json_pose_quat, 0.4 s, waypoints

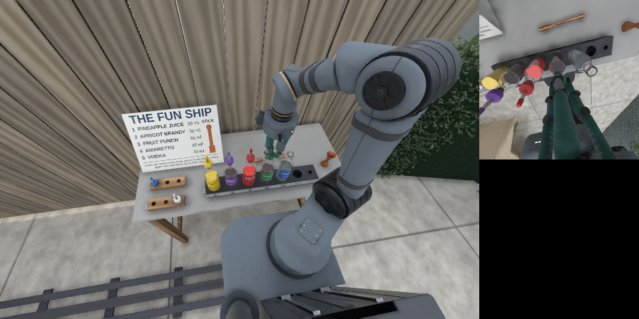R 390 -24 259, 0 0 -100, 49 -87 0, 30. Camera 9 158 840, 54 -8 -84, -15 -99 0
{"arm": {"position": [0.390, -0.024, 0.259], "rotation": [0.002, -0.967, -0.255, -0.001], "gripper": 0.030}}

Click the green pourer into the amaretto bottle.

{"arm": {"position": [0.389, -0.024, 0.249], "gripper": 0.018}}
